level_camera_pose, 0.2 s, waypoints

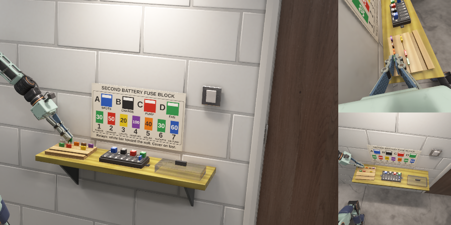R -402 562 1808, 69 71 -16, -24 0 -97, 5. Base. Camera 1355, 1 23 97, 100 -6 0
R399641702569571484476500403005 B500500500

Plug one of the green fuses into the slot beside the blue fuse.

R400633702569571484477500403000
